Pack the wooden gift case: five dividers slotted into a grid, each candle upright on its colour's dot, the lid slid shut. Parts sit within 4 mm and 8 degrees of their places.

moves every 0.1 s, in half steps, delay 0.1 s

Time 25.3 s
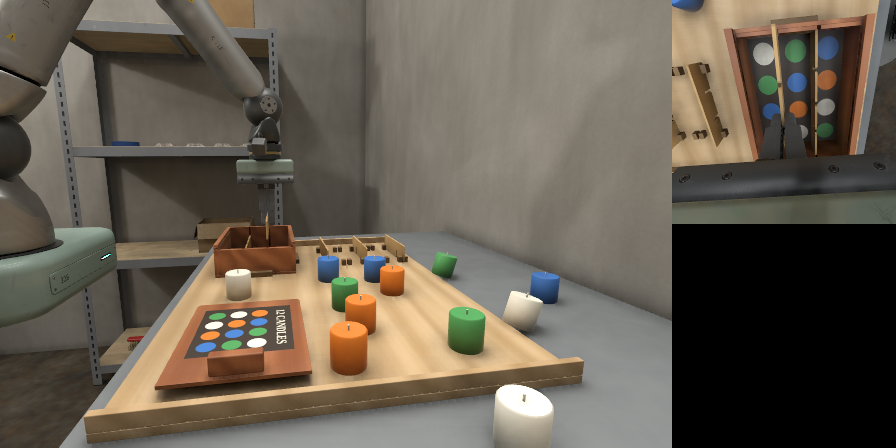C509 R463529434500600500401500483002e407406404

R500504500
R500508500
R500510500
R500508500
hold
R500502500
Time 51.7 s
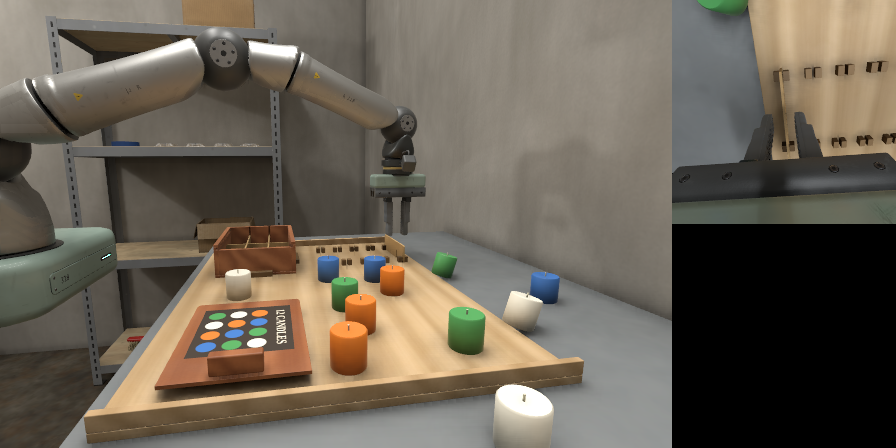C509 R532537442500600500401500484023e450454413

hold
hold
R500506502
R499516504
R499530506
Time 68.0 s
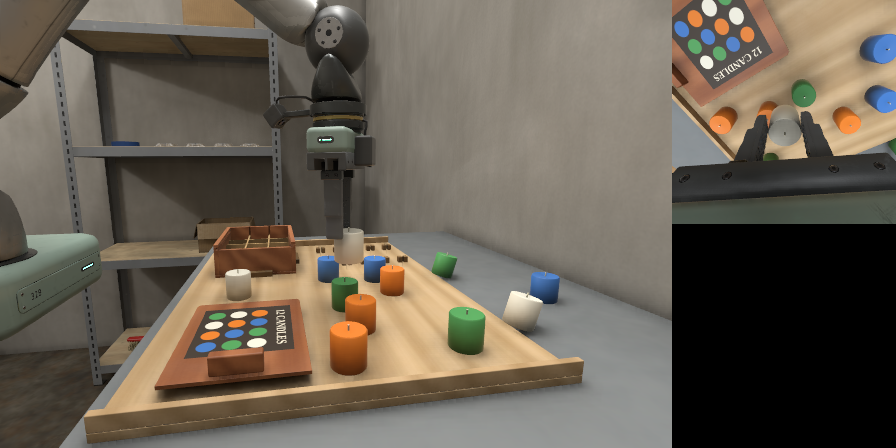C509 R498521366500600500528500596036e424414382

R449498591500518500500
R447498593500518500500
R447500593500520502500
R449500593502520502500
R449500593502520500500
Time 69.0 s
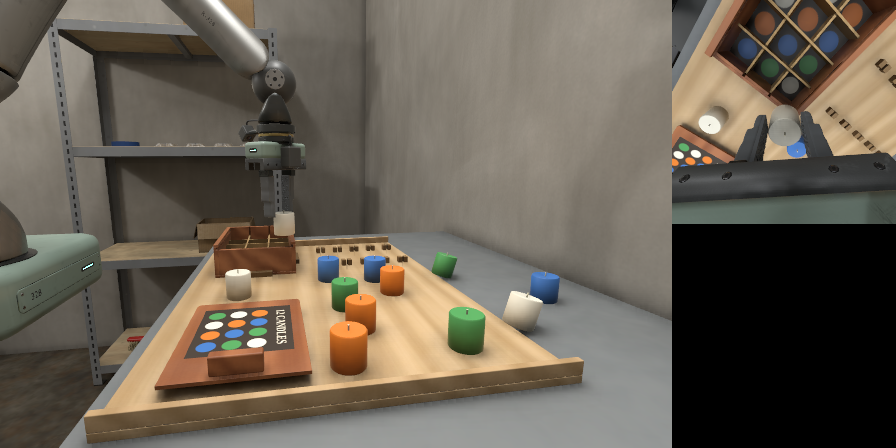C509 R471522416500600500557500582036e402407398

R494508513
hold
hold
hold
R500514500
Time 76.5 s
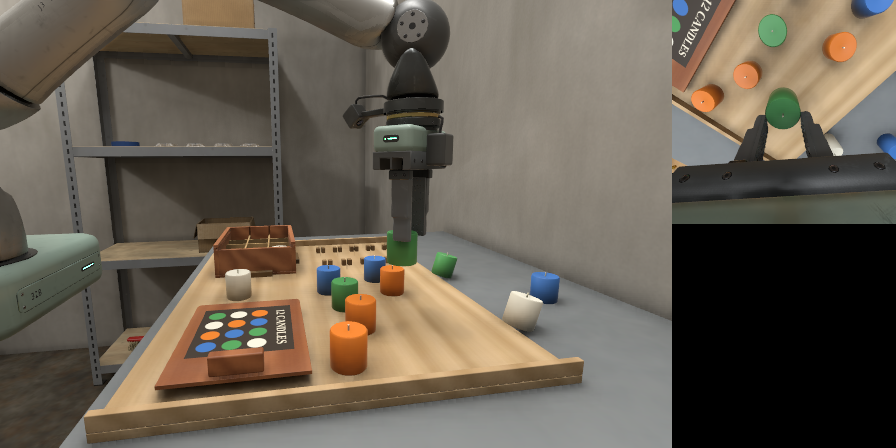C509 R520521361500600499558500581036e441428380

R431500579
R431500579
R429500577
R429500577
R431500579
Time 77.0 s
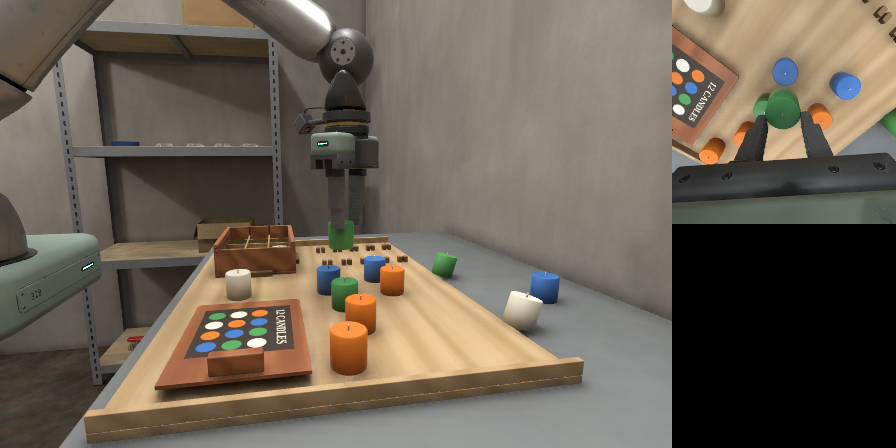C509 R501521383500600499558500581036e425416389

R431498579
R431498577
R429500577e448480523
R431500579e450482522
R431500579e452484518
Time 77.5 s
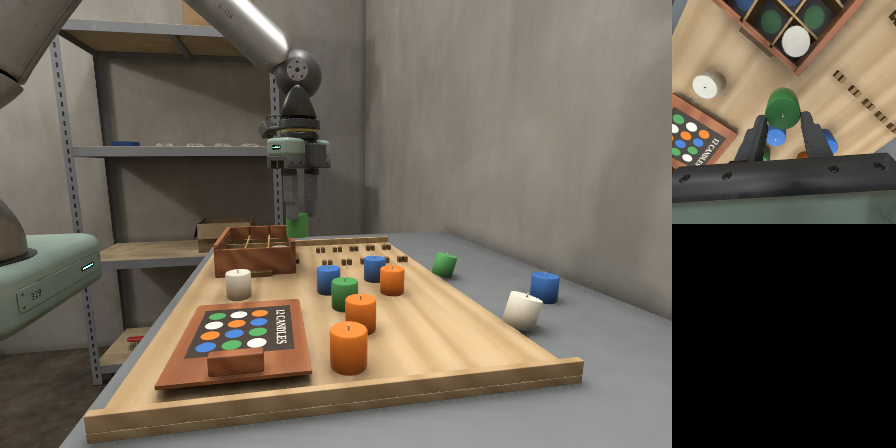C509 R482521405500600499558500581036e411409396

R431500577
R429500577
R429500579
R431500579
R431500577
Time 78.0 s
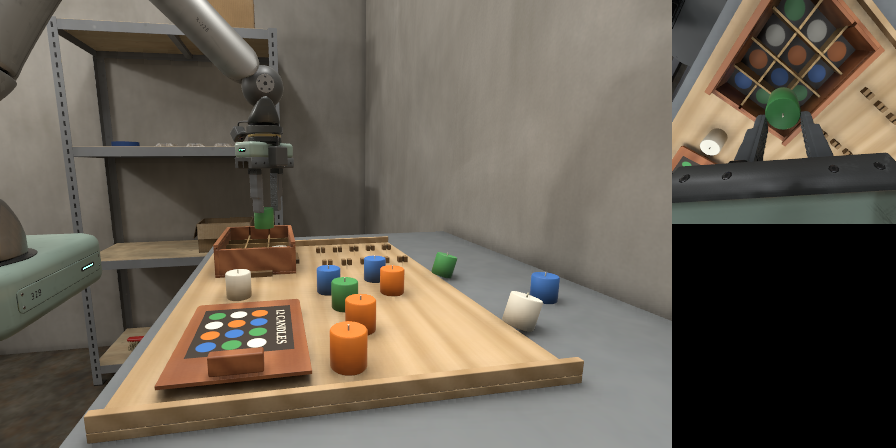C509 R463521427500600499558500581036e399406400

R433500575
R437504573
R451508557
R468512536
R484512518
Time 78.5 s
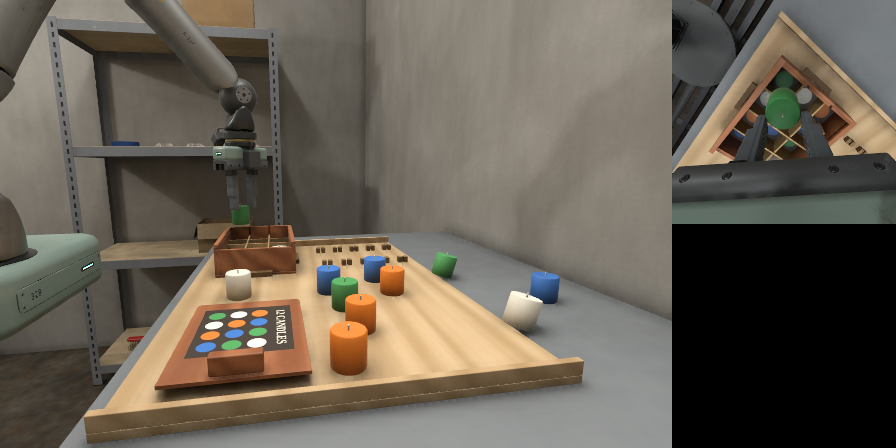C509 R447523445500600499558501581036e391405405

R495506505502500500500
hold
hold
hold
R502502500
R502508498
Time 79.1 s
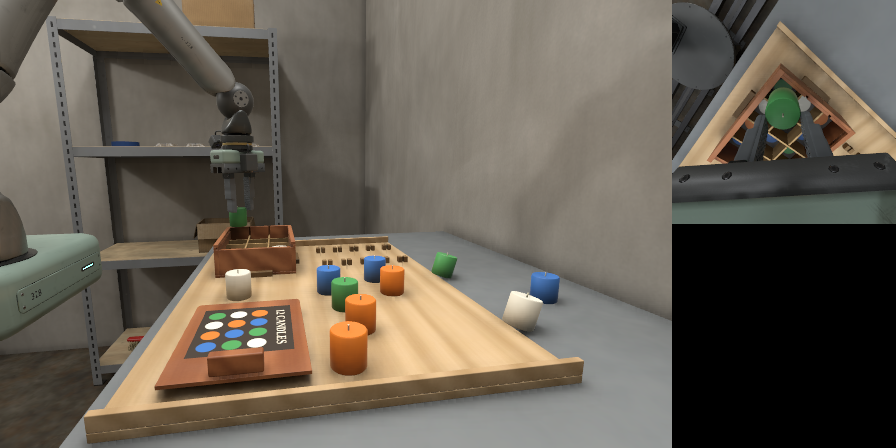C509 R445524446500600500558500581036e390406406

R502518498
R500530500
R500546500
R500558500
R500552500
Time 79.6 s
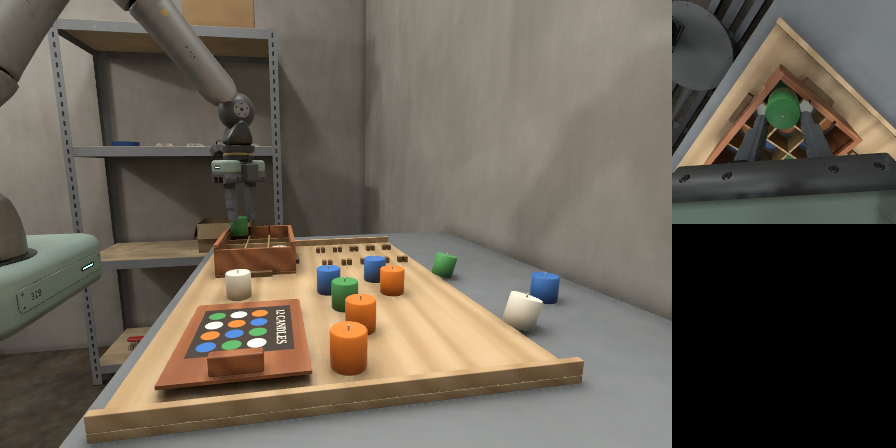C509 R446531446500600500558500581036e393408409

R500536500
R498516500
R500504500
hold
hold
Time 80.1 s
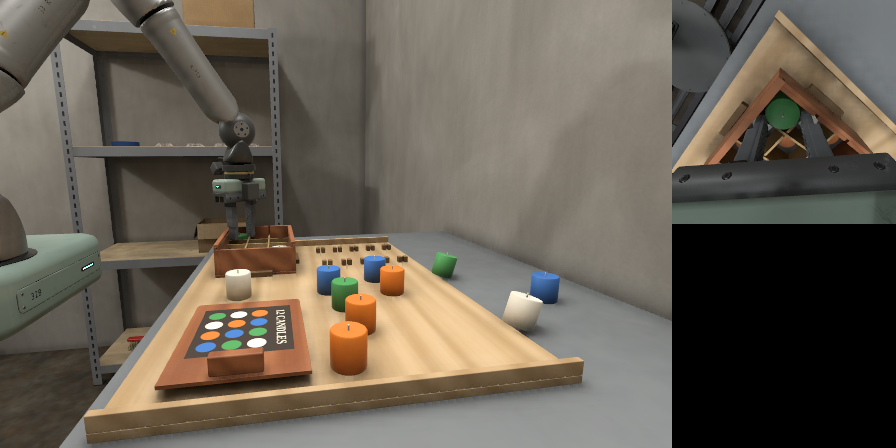C509 R446539446500600500558500581036e397412414

R500500500500500500510
R500500500500500500504
R500498500
R500488500
R500476500
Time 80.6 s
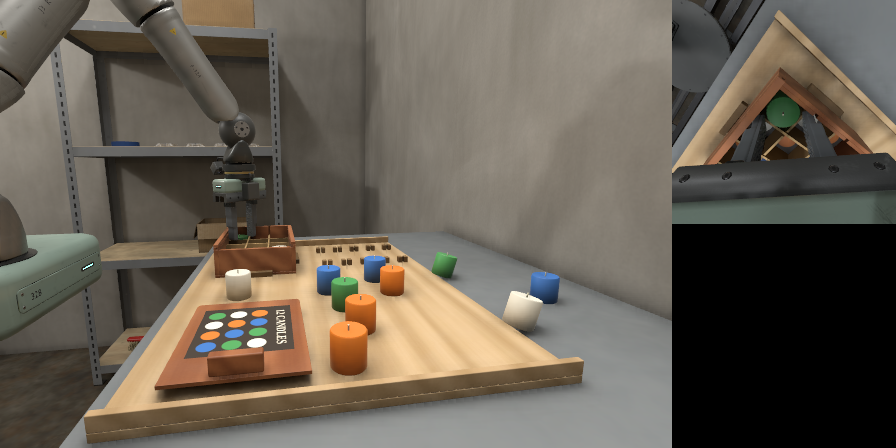C509 R446539446500600500558500581040e397412413

R503466496
R510462487500496500500
R530468468500488500500
R550480447500482500515
R564492433500476500500
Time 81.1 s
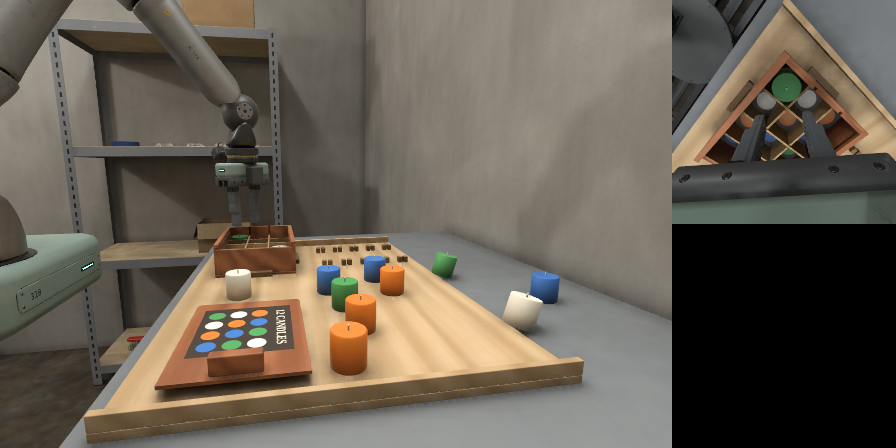C509 R450530441500600500553500585040e395408408

R567498427500470500500
R569502425500468500500
R571502423498468500500
R571502423498468500500e542510481
R569502425500468500500
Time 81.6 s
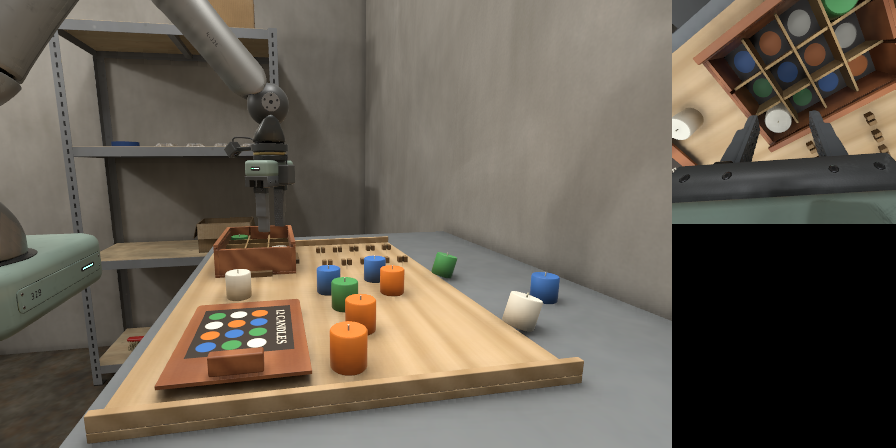C509 R469530420500600500527500596055e406409400

R567502425500468500500
R571502425500466498500
R571504425500468498500
R567506427500470500500
R564514431500474500500
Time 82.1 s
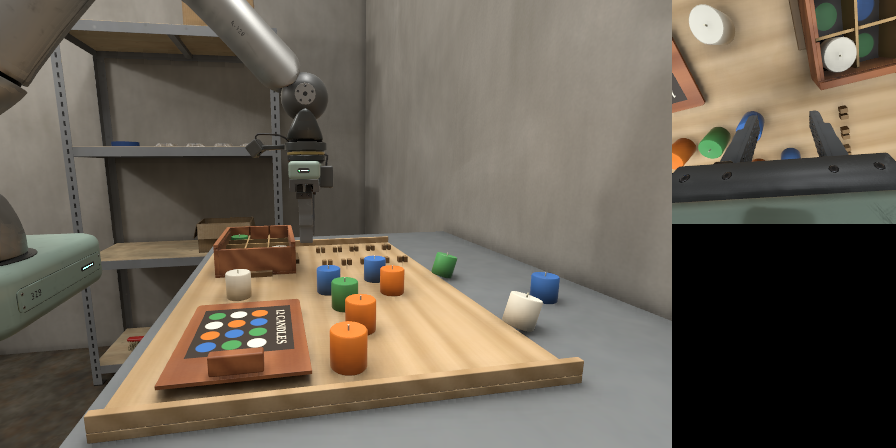C509 R488531399500600500496500600055e418412392

R555520441500478498500
R535524461
R516522482500496500500
R505514495
hold
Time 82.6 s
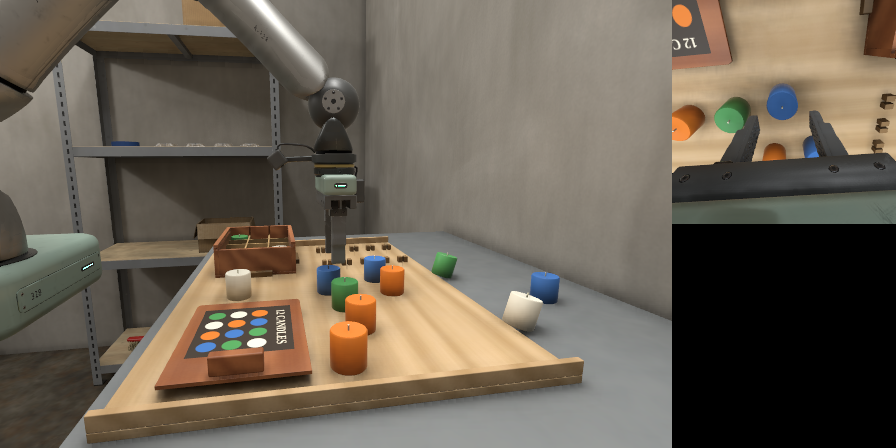C509 R498536388500600500483500599055e429418386

hold
hold
R500510500
R500520500
R500524500
R500520500
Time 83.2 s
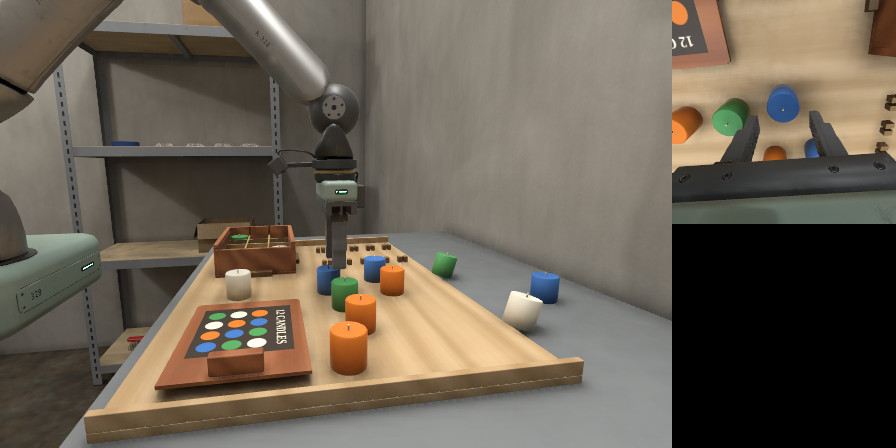C509 R498538388500600500483500599055e430420386

R500512500
R500504500
hold
R500500500500500500460
R500500500500500500460
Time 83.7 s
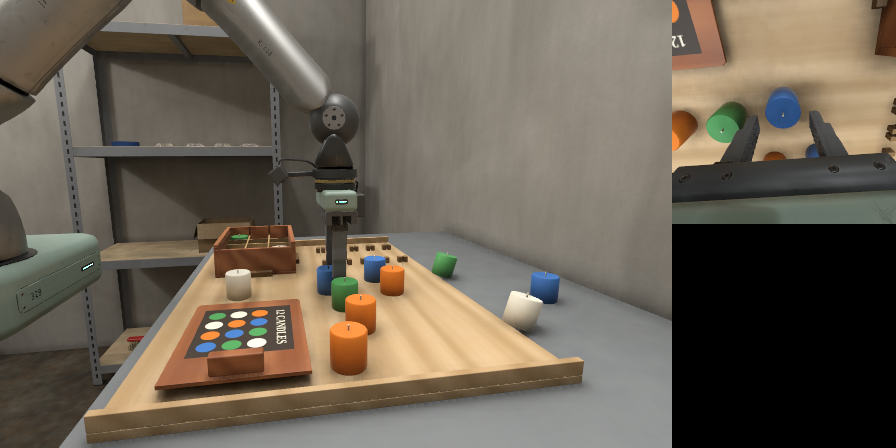C509 R498541388500600500483500599055e432421386

R500500500500500500460
R500500500500500500490
R500498500500500500490
R500488500500500500490
R498474500
R496452502500494500500
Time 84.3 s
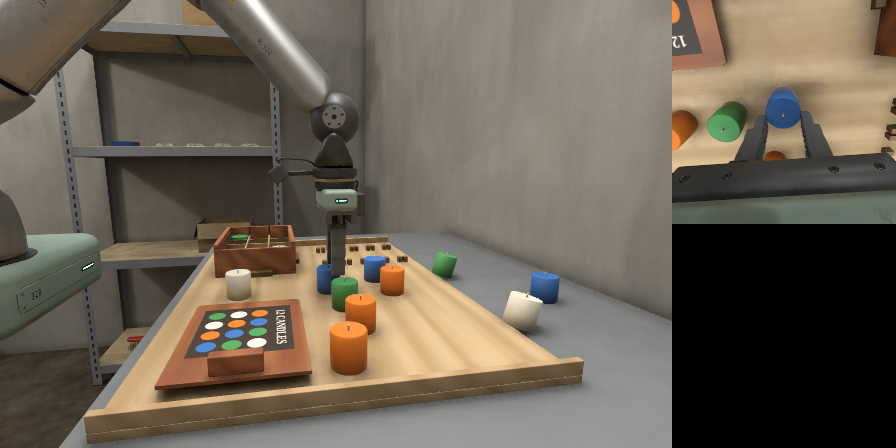C509 R498540388500600500483500599036e431421386

R489434507500488500500
R472432518500478500500
R453444528498470500500
R440462536498466500500
R431476541500466500500
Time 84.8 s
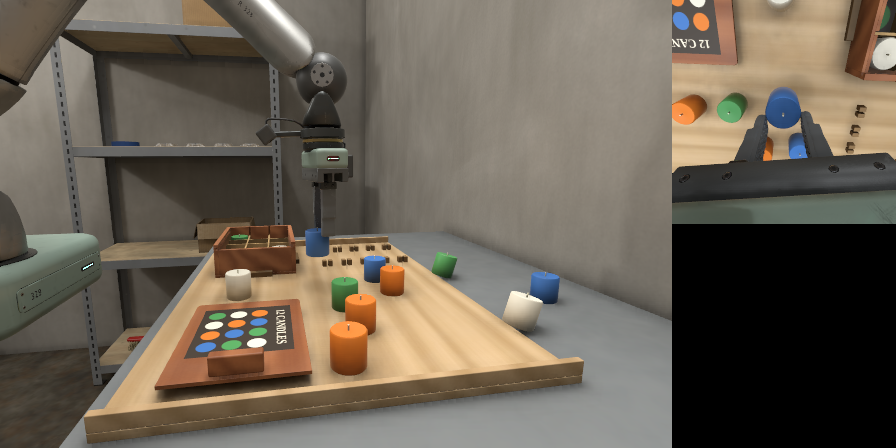C509 R492525392501600500468500595036e420412385

R429488541500466502500
R429494543500466502500
R429498543500466500500
R427500543500466500500
R429500543500466502500
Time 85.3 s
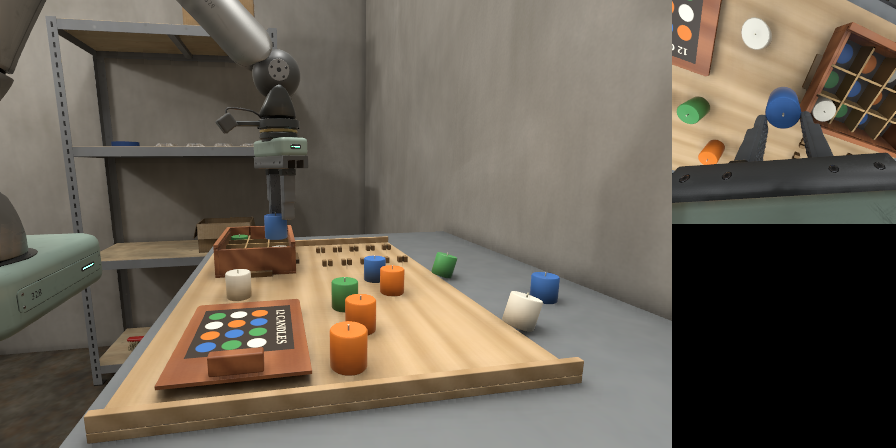C509 R473521403501600500439501579036e406404384

R429502543500466502500
R431504541500472500500
R436506538500480500500
R455510528500488502500
R476512515
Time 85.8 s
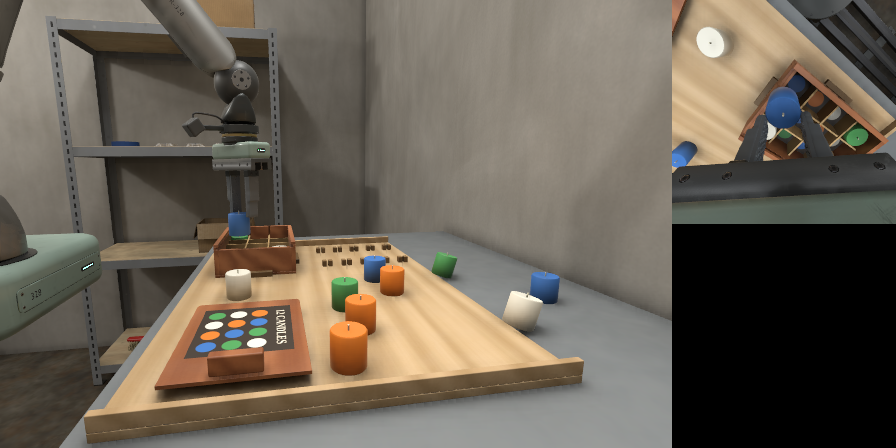C509 R454522415500600500419501559036e397401384

R489508505
R496502502
hold
hold
R500502500502500500500
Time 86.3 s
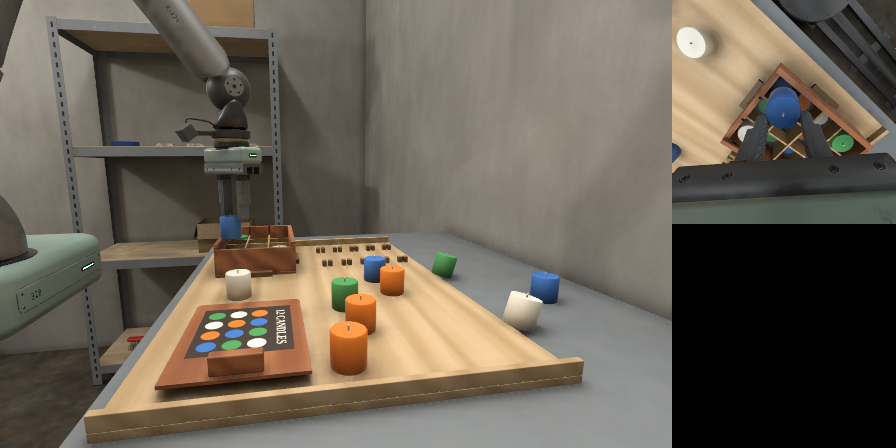C509 R451524417500600500418500558036e396401384

R500506500
R502516500502500500500
R500530500
R500548500
R500558500
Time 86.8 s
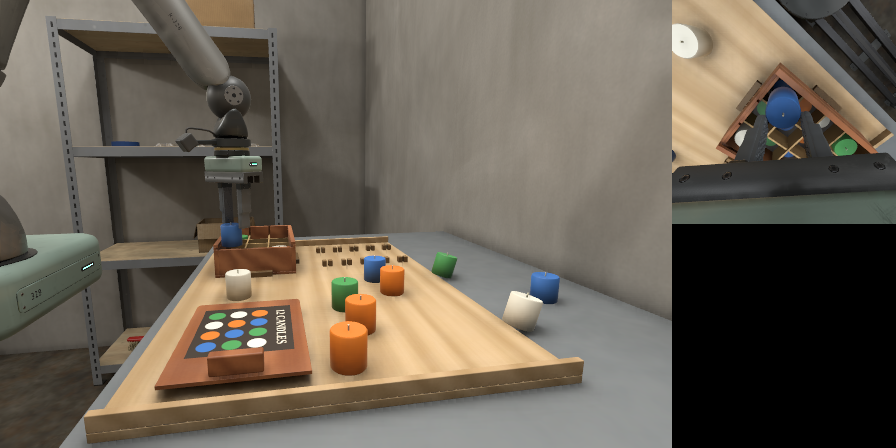C509 R451529417500600501418499558036e399402386

R500552500
R500536500
R500518500
hold
hold
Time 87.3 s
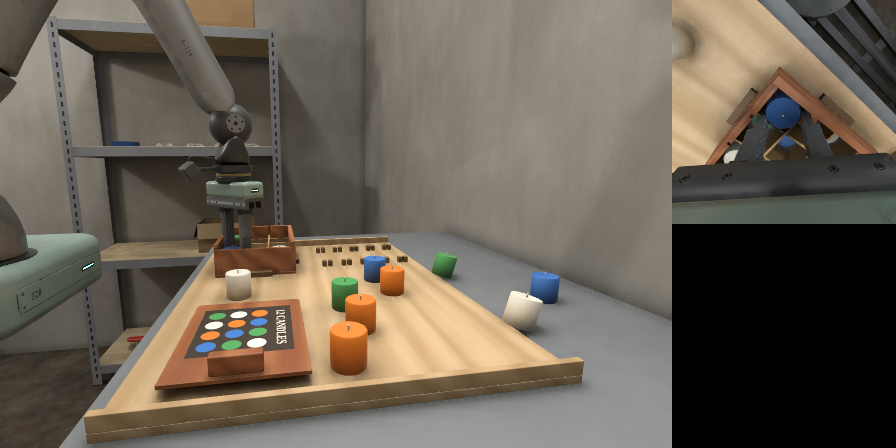C509 R451539417500600501418499558036e407406390

R500500500500500500510
R500500500500500500505
hold
hold
R500498500
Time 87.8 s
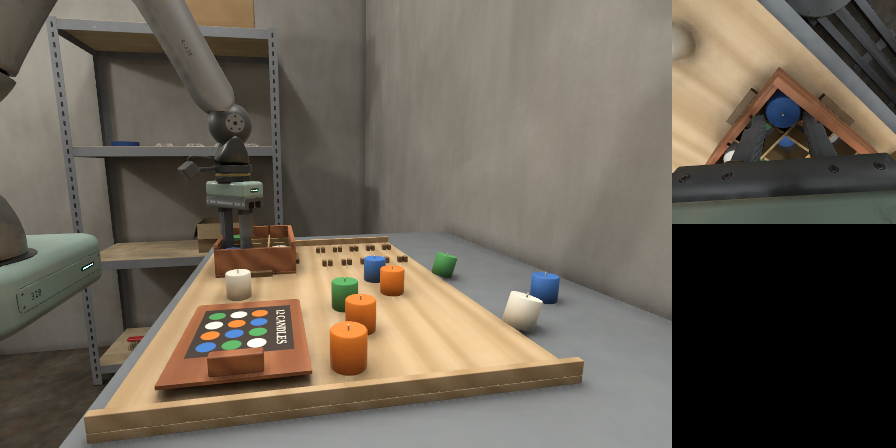C509 R451539417500600501418499558041e407406390

R500488500
R502476500
R504464498
R513460492
R538468481
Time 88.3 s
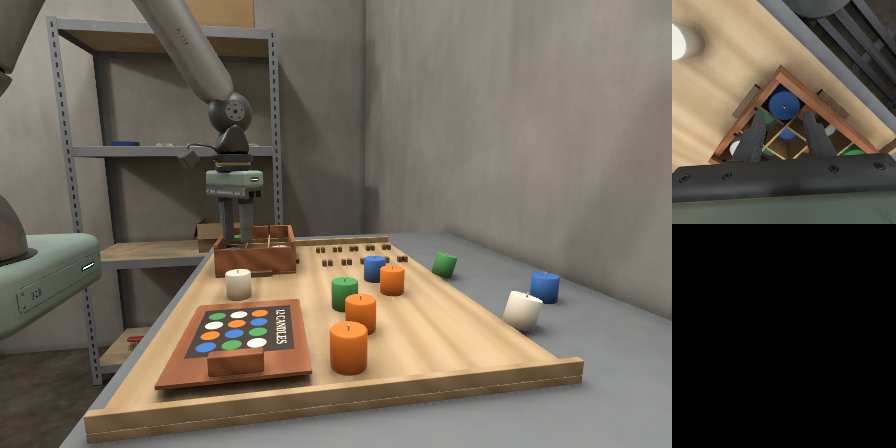C509 R451533417500600501418499558041e404404388

R563480470500500500515e516506496
R580492462
R588498459
R593502456
R591504456
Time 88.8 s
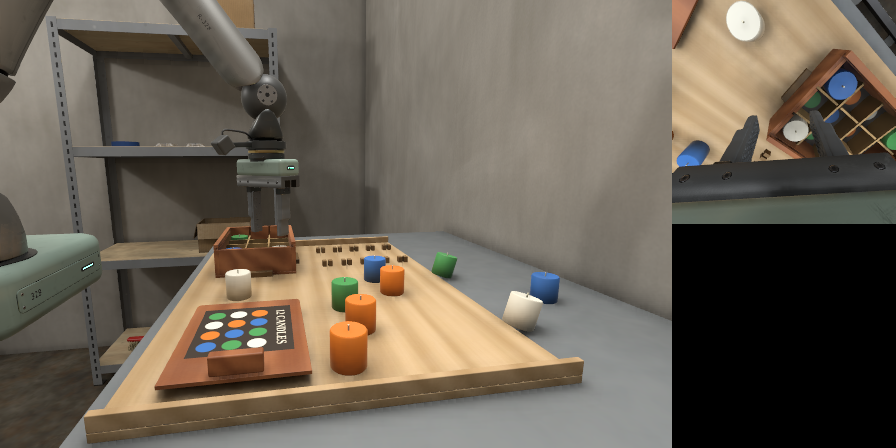C509 R471529407500600501418499558056e409406386

R589502456498500498500
R591502456
R591502456
R591504456
R589504456
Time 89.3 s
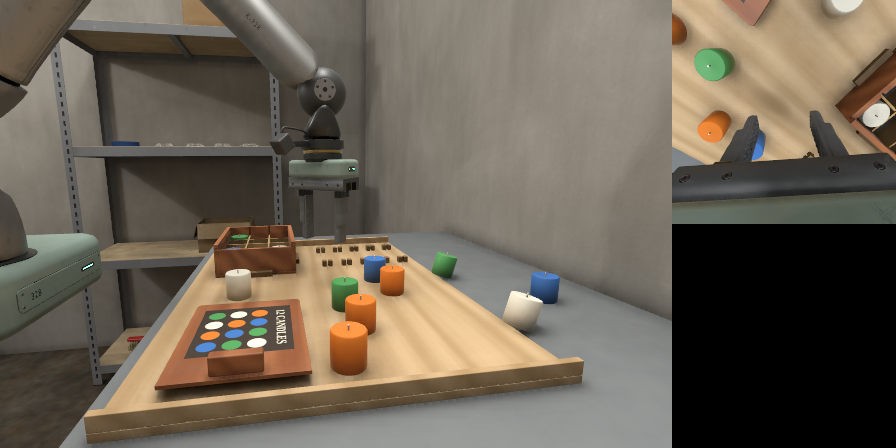C509 R496530395500600500418500558056e424414383

R590506458
R582514461
R570522467
R546524478
R523522489
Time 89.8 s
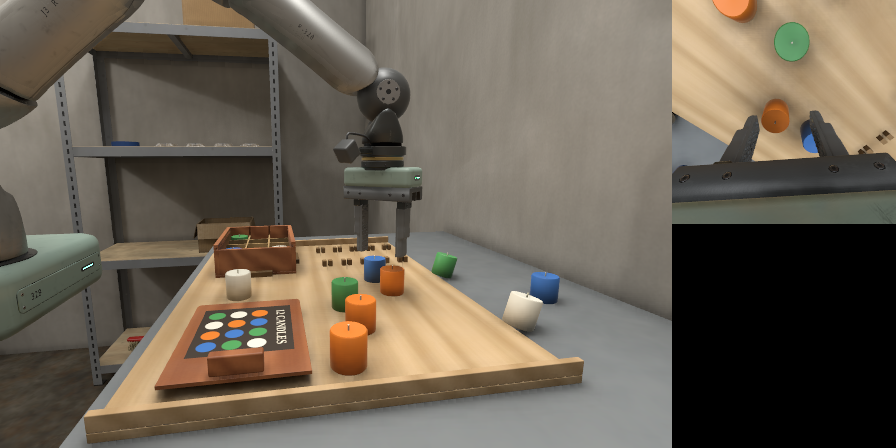C509 R517534384500600501418500558056e439427379

R508512497
hold
hold
R500500500
R500502500
R500510500
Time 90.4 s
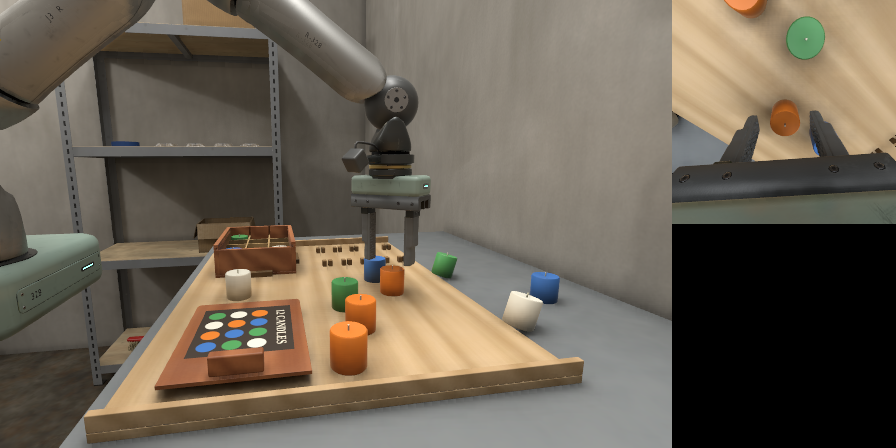C509 R519536384500600500418500558056e442430378

R500518500
R500522500
R500522500
R500514500498500500500
hold
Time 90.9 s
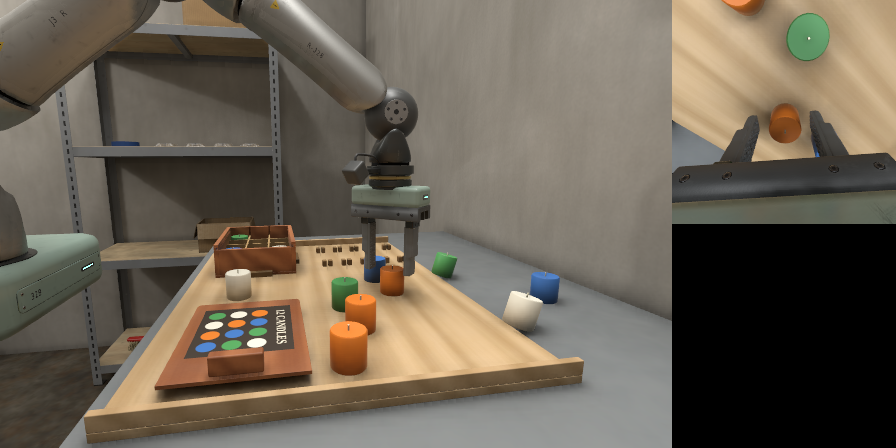C509 R519541384500600500418500558056e444432378

hold
R500500500500500500460
R500500500500500500460
R498500500500500500460
R500500500500500500490
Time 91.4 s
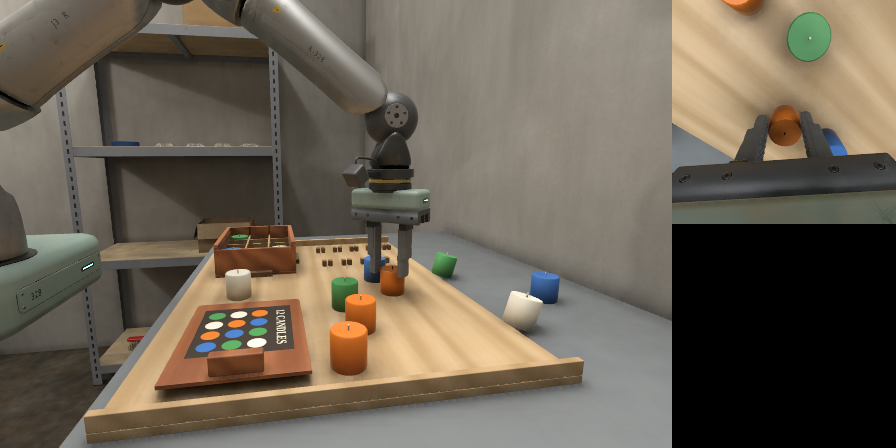C509 R519541384500600500418500558036e444432379

R500498502500500500490
R500486502500500500490
R498468502
R495444507
R486426516
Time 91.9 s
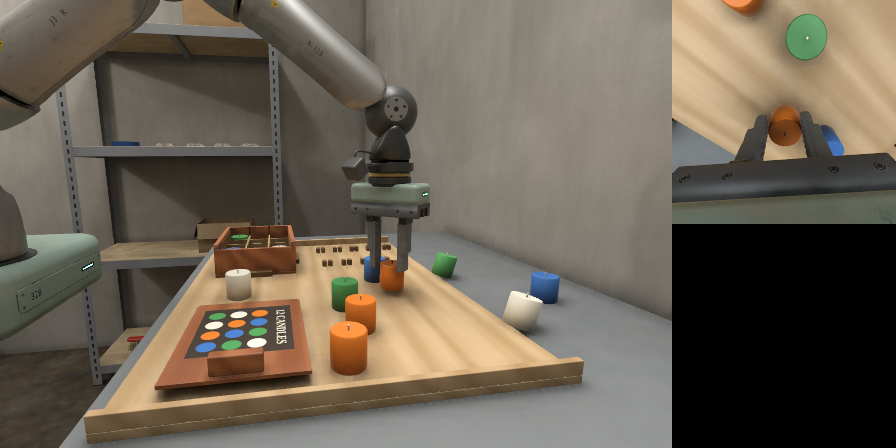C509 R519538384500600499418501558036e443430379

R466430537
R449446559
R437466573
R431484579
R430494581
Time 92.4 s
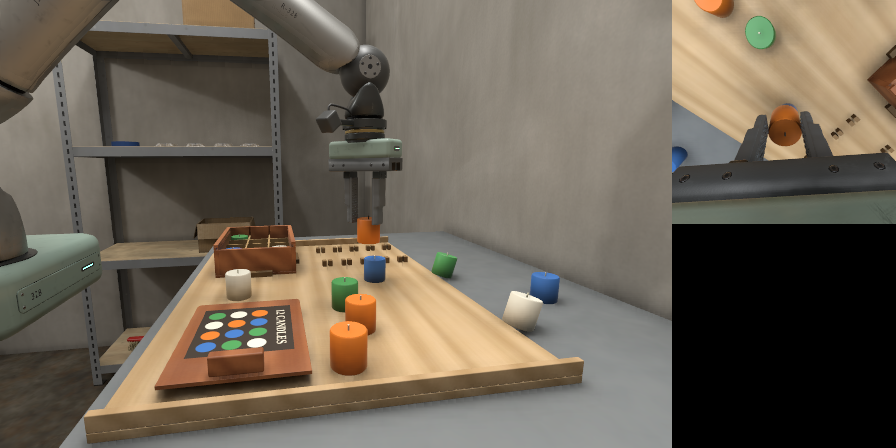C509 R508522396501600499418501558036e430419383

R430498583
R430500581
R428502582
R428500584
R428500584e462488533
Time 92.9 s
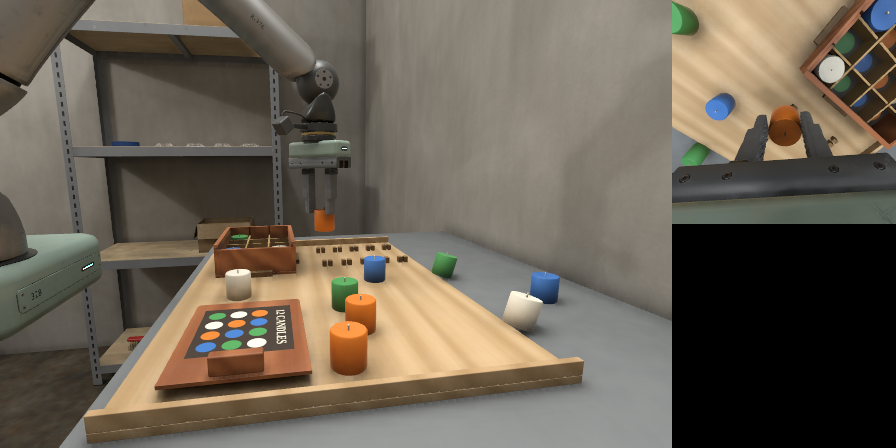C509 R489521419501600499418501558036e419412391

R430500583e464490533
R430500581e467492528
R433502577502500502500e473496528
R440506570
R458510550
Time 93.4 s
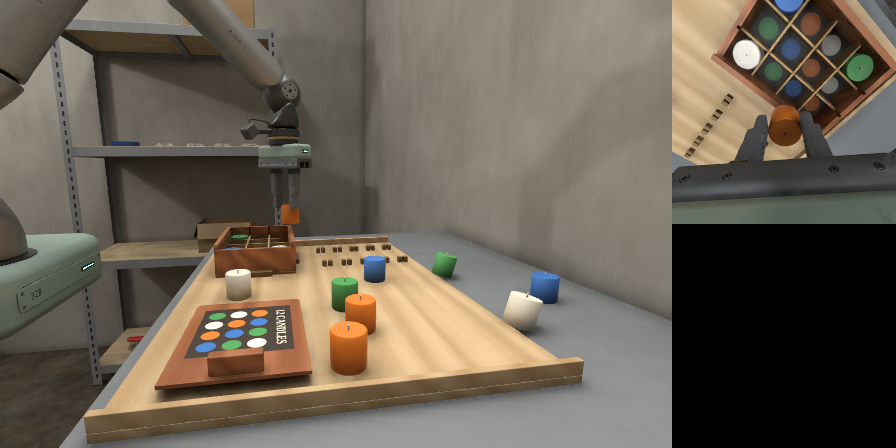C509 R470522442500600500418500558036e410410399

R475512529
R489508511
hold
hold
hold
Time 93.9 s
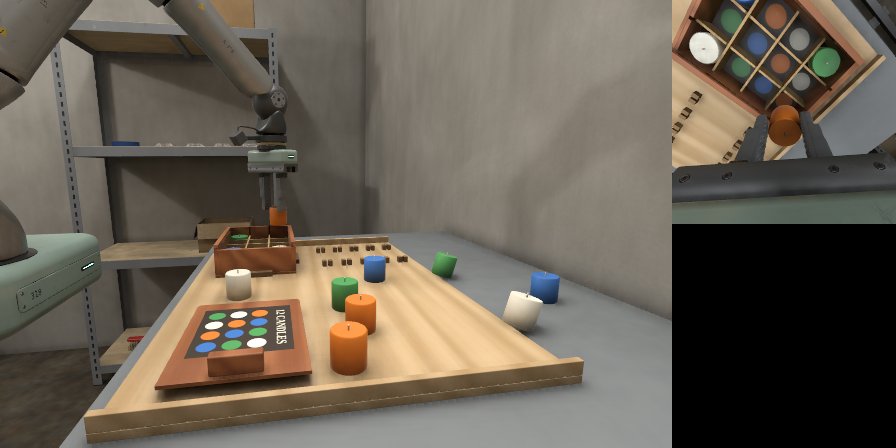C509 R463524449500600500418500558036e408411403

R500502500498500500500
R502508498
R502518498
R500530498
R500546500
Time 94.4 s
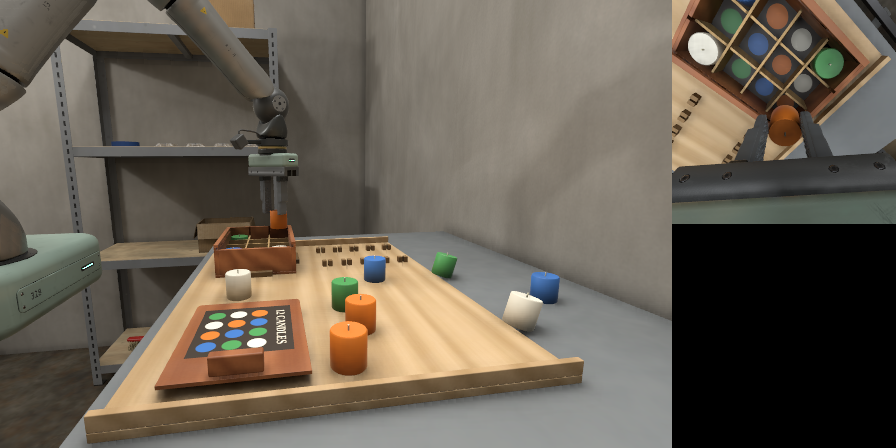C509 R464527449500600499418500558036e409411404

R500558502
R500552500
R500536500
R500518500
hold
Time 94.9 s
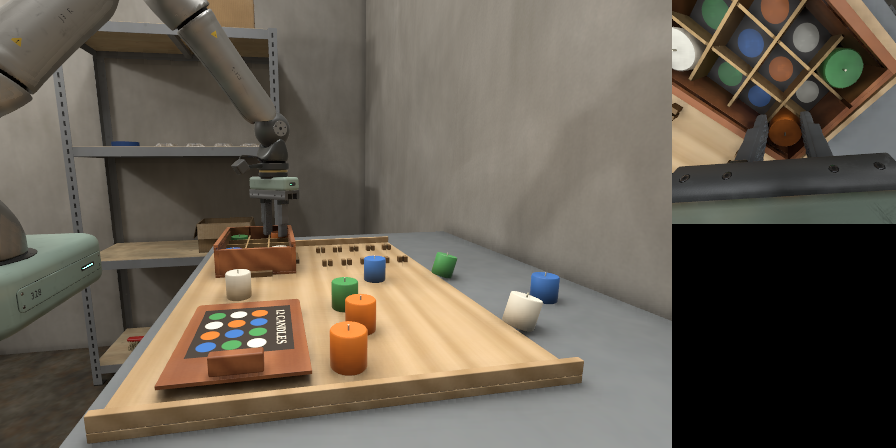C509 R464539449500600499418500558036e414416408

hold
hold
R500500500500500500510
R500500500500500500505
hold
hold
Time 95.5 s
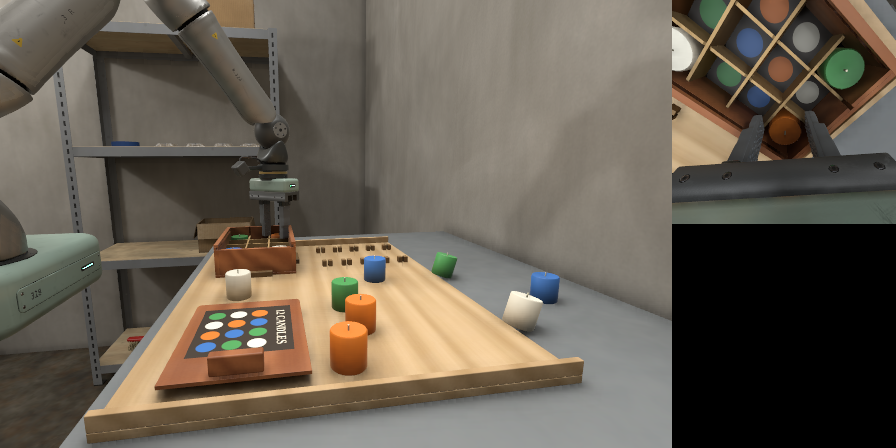C509 R464539449500600499418500558046e414417408

hold
hold
hold
hold
R500498500
R500486500
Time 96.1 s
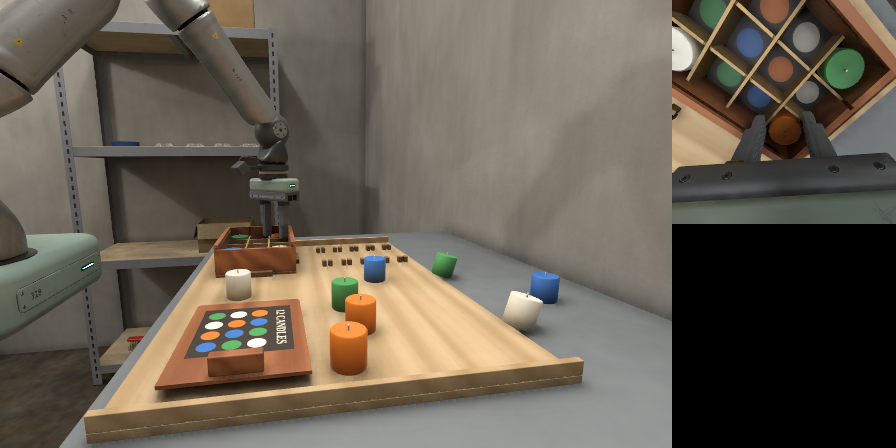C509 R464539449500600499418500558041e414417408

R500474498
R503464494
R508460483
R519468457500498500500
R529482430500494500515
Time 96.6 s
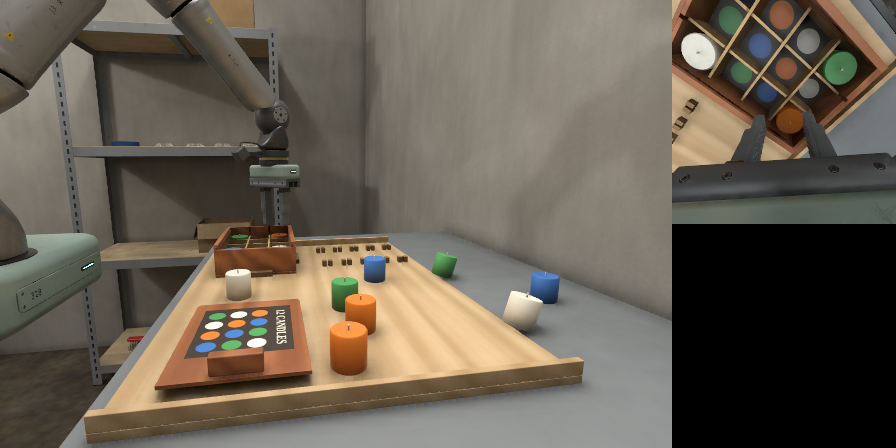C509 R465531446500600500418500558041e412413405

R540492414500492500500
R543498408500492500500
R544502404500492500500
R544502404500492500500
R544502404500492500500
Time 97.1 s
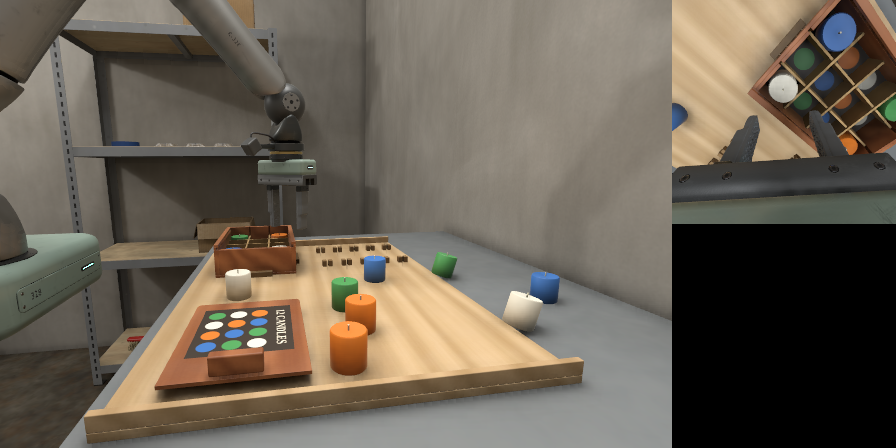C509 R476530421500600500414500552056e415411393

R545502406498492500500
R545502406498492498500
R543502406500492498500
R542502404500492500500
R544502404500492500500
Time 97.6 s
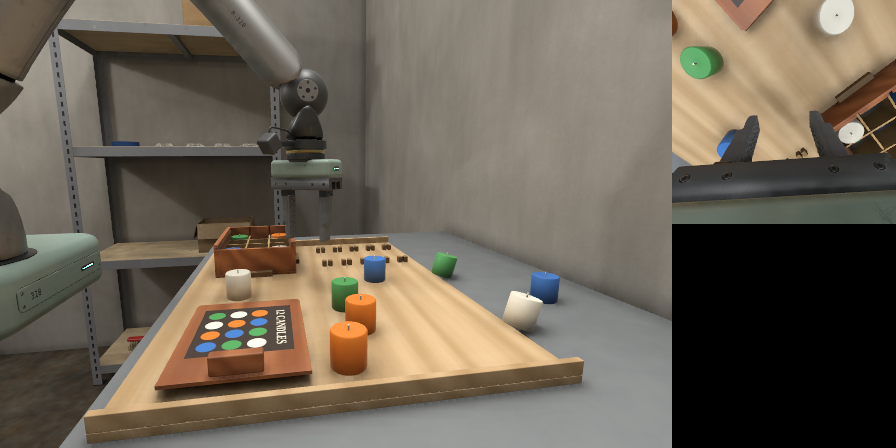C509 R488530395500600500411500545056e420411382

R544500404500492500500
R542500404500492500500
R545504406500492500500e526518464
R543506406500492500500
R539512412500494500500
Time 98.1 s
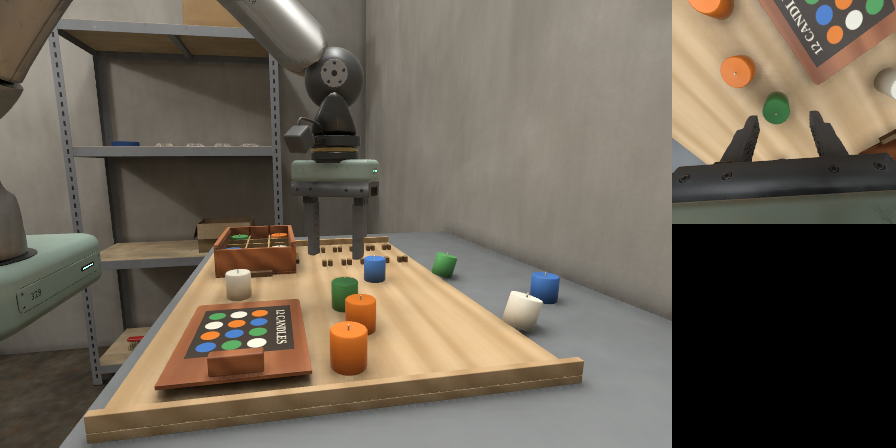C509 R499531368500600500407500537056e428415370

R535518423500496498500
R524522451
R511522476
R505514491500500500500
hold
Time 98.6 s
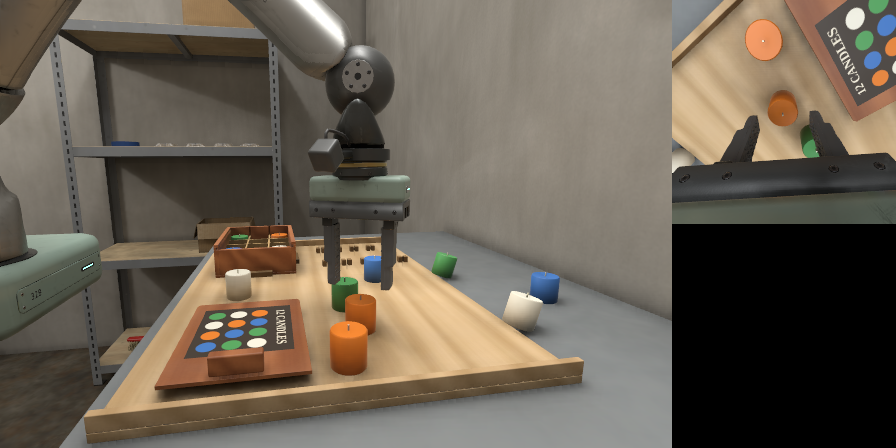C509 R506536354500600500406500535056e434421362

hold
hold
R500510500
R500520500
R500524500
